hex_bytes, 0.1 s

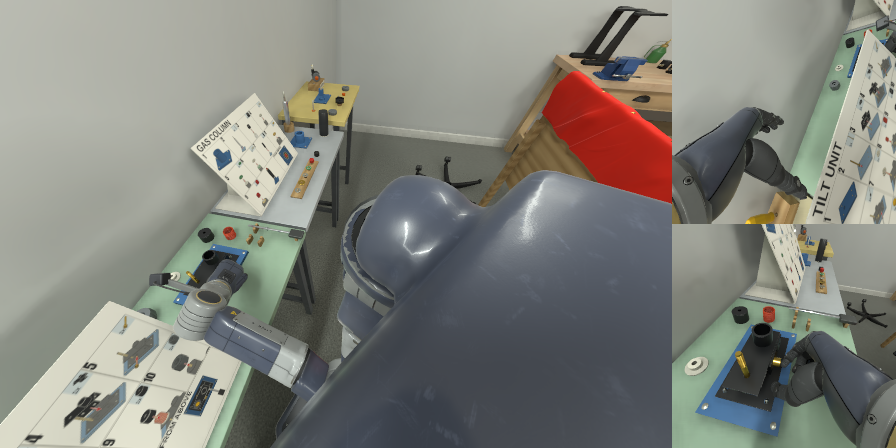R -324 585 280, -49 86 16, 30 0 95, 15, tips 15 26 124, 15 68 125, 7 44 75, -10 40 66, -21 39 60. L -485 300 -176, 0 100 0, 61 0 -80, 96, tips 15 12 123, 21 -106 124, 4 -106 125, -13 -107 122, -28 -104 102. Base. Head -57 50. Camera 625, 0 77 64, 100 0 0

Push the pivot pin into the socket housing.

800800800800800800D8E800800800800800800800800800800800800800800800800800800800800800000800800800800800800800800800800800800800800800800800800800800
